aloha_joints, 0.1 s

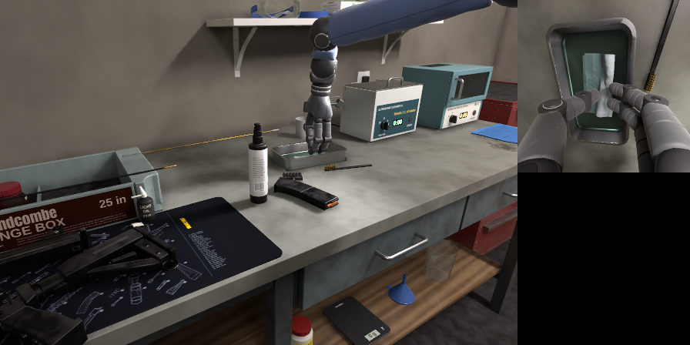R joints 97 37 -125 46 -66 20 -38, 996 -622 56, 10 -6 -99, -77 63 -12, 13, tips 0 -18 177, 15 18 178, -15 17 178. Torso joints 776. Camera 539 365 419, 52 -76 -39, -83 -56 -1
[1.697, 0.650, -2.177, 0.797, -1.147, 0.352, -0.665, 0.08, 0.000, -0.018, 0.177, 0.015, 0.018, 0.178, -0.015, 0.017, 0.178, 0.776]

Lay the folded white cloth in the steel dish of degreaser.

[1.731, 0.668, -2.169, 0.840, -1.172, 0.335, -0.655, 0.09, 0.000, -0.018, 0.176, 0.015, 0.017, 0.178, -0.015, 0.017, 0.178, 0.776]
